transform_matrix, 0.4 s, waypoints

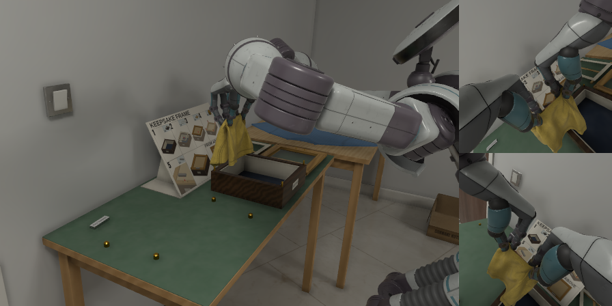R 687 187 308, -2 14 -99, 88 47 5, 0, tips 22 43 154, 30 62 155, 5 65 153. L 669 278 310, 5 -14 -99, -99 13 -7, 0, tips 22 -43 154, 30 -64 155, 4 -60 154. Base. Camera -101 1249 637, 58 -74 -34, -78 -62 3
right matrix: -0.469 0.883 -0.016 0.687 0.874 0.466 0.141 0.187 0.132 0.052 -0.990 0.308; gripper: 0.000; thumb: 0.022 0.043 0.154; index: 0.030 0.062 0.155; middle: 0.005 0.065 0.153
left matrix: -0.141 -0.989 0.054 0.669 -0.981 0.133 -0.139 0.278 0.130 -0.072 -0.989 0.310; gripper: 0.000; thumb: 0.022 -0.043 0.154; index: 0.030 -0.064 0.155; middle: 0.004 -0.060 0.154
base: 0.000 0.000 0.000

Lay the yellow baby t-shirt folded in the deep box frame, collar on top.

right matrix: -0.469 0.883 -0.016 0.687 0.873 0.467 0.140 0.187 0.131 0.052 -0.990 0.308; thumb: 0.028 0.089 0.131; index: 0.027 0.031 0.139; middle: 0.007 0.053 0.147
left matrix: -0.141 -0.989 0.053 0.669 -0.981 0.133 -0.139 0.279 0.130 -0.072 -0.989 0.310; thumb: 0.027 -0.092 0.130; index: 0.028 -0.032 0.138; middle: 0.008 -0.046 0.146
base: 0.007 -0.059 -0.001
